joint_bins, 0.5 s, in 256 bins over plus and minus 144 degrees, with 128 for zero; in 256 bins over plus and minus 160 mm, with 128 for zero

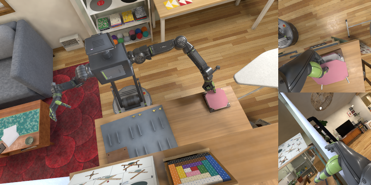R joints -24 26 72 142 86 -49 57, 315 -397 1211, 79 61 -8, 60 -73 32, 96, tips 15 -12 123, 21 106 124, 4 106 125, -13 107 122, -28 104 102. L joints 26 95 -52 71 -77 45 -5, 384 728 918, 80 31 -51, 49 14 86, 0, tips 16 -41 124, 16 -54 125, 6 -45 63, -10 -43 56, -22 -41 51. Torso joints 444. Base. Camera 806 167 2226, -42 -2 -91, 25 96 -14

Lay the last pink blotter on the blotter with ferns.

128 128 128 128 128 128 128 255 128 128 128 128 128 128 128 128 128 128 128 128 128 128 128 127 127 127 127 131 126 126 0 128 139 132 126 116 133 128 128 128 128 128 128 128 128 128 128 128 128 128
